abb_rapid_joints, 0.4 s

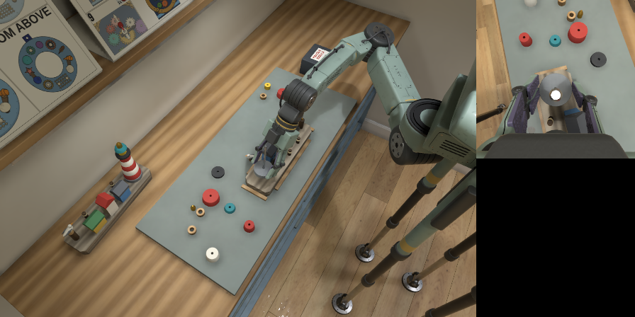R joints 53 99 -78 135 101 -64 8, 574 203 108, 12 47 -87, 97 -25 0, 59. Torso joints 620. Base. Camera 320 730 977, 32 -48 -82, -84 -54 -1
MoveAbsJ [53.5,98.6,-77.9,135.0,100.7,-63.5,8.3], vmax, fine, tool0;
g_MoveTo 58.5;
Set_torso [619.7];
Set_base [0.0,0.0,0.0];

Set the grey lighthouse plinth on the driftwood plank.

MoveAbsJ [53.5,97.0,-83.7,136.4,94.9,-60.6,9.2], vmax, fine, tool0;
g_MoveTo 47.3;
Set_base [-0.1,0.1,0.0];
